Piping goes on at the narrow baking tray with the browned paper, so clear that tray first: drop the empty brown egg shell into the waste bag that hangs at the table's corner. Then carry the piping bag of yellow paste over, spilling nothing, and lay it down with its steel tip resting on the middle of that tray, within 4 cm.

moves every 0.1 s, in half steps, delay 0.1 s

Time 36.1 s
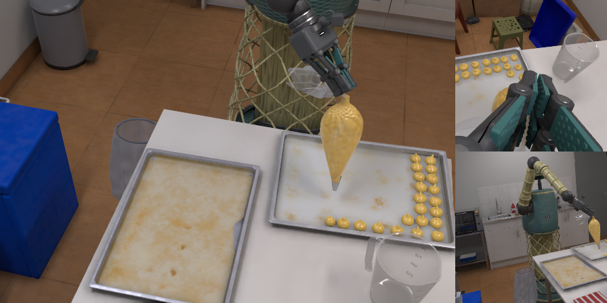C545 R562700499555564447430501428002e514587622

R405498453499520501500e476512484
R402498453499520501500
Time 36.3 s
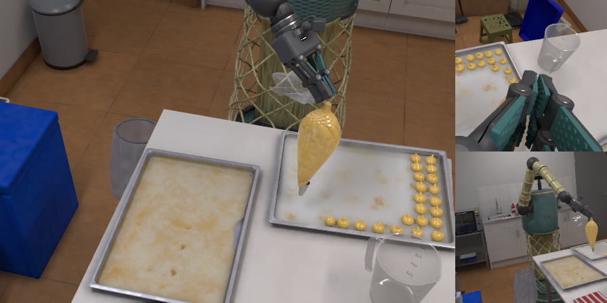C545 R552701494552564443426501433002e512588620

R402498453500520500500
R401500452500520500500
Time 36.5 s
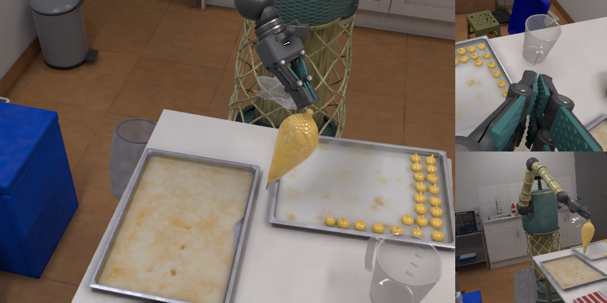C545 R541701488547564440421501439002e510590618

R402498451497520500500
R404500452497520500500e480520477
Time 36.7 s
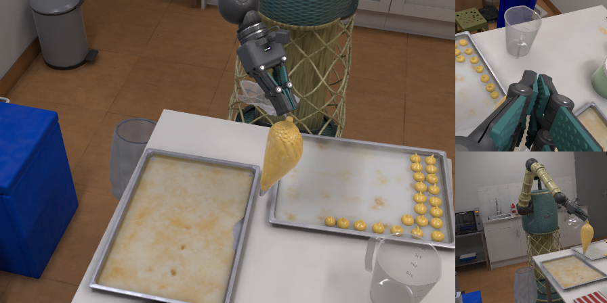C545 R530701483543564437417501445002e507592616

R402500453499520501500e487520476
R404502455499520501500e483522475
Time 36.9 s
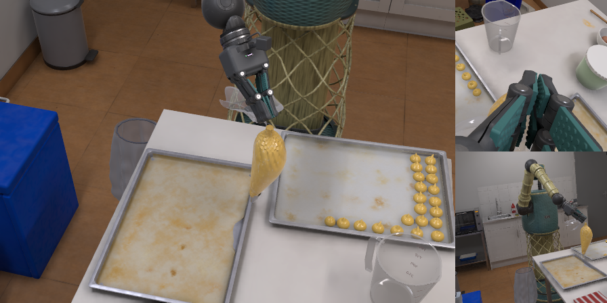C545 R519702477538564433413501451002e505594613

R405506459499522501500
R405514465499520501500
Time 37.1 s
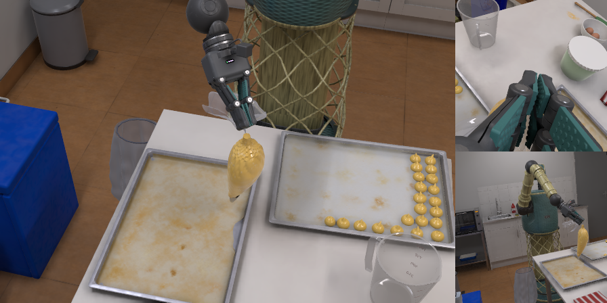C545 R509702472533564431410501457002e503596610

R411516479497518500500
R418520497499518499500
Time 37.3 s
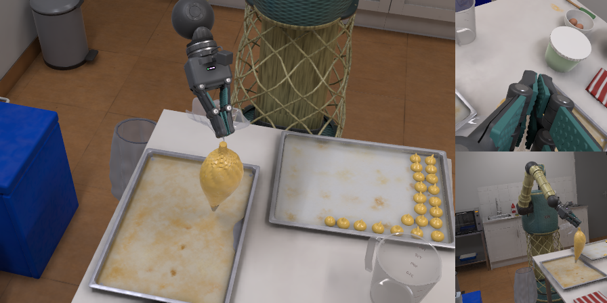C545 R498704468527565429407500464002e501599607

R426520517500516500500e456502504
R436522535500512500500e451496513
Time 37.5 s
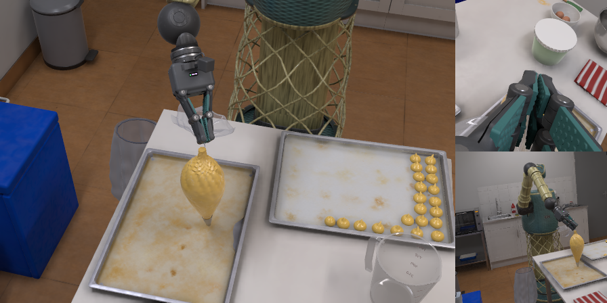C545 R489707467523564427404501470002e495601606

R448526555500508500500e453486524
R455528571499506501500e455480531
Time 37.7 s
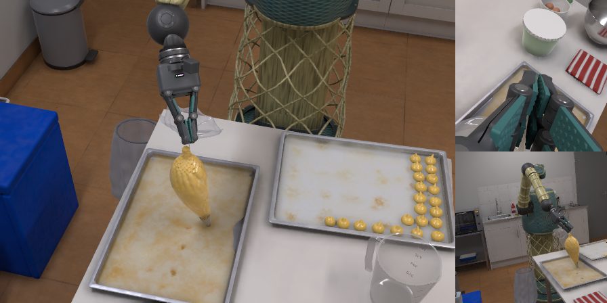C545 R482710470520564426403501475002e490601608

R463528585e459476538
R472530593e475474537
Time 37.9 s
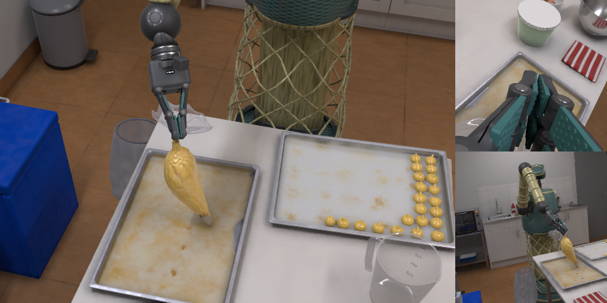C545 R476713477518564425403500477002e485598611

R479536598e497476528
R483540596e513482518
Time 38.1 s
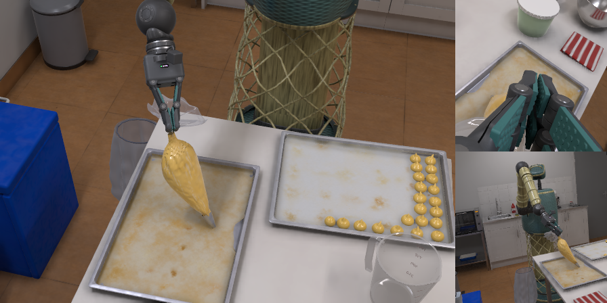C545 R473716487517564425402500478002e482596615

R483548591e518490507
R482554586e517500497
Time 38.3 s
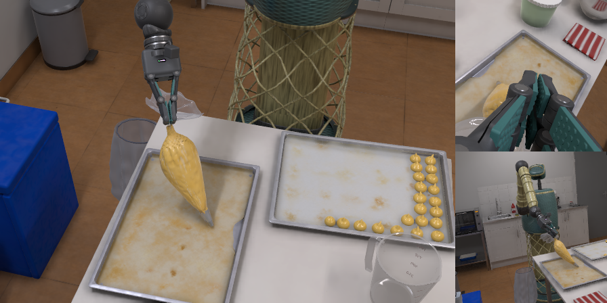C545 R471721498517564425403500478002e483594617

R483564582e514510483
R486572574e510520473
